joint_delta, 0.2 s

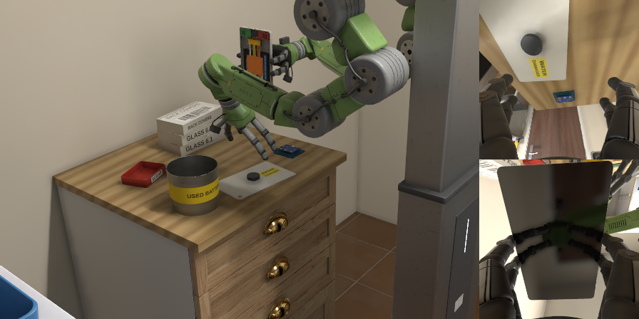R joints 14 -8 47 65 134 -124 -121, 507 -49 1154, 8 100 -2, -100 8 3, 119, tips 18 -69 147, 18 66 147, -18 67 147, -18 -67 147. L joints 3 -42 82 66 78 -137 -134, 401 109 982, -3 -42 -91, 98 -18 5, 126, tips 18 78 142, 18 -75 144, -18 -75 144, -18 75 144. Torso joints 806. Base. Camera -632 1231 1628, 63 -65 -41, -74 -67 -6

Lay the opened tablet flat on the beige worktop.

R500500500500500500500485t500554499i500415478m501412477r501584482 L532534543414619481527500t500503499i500494498m500494498r500506498 B500500500
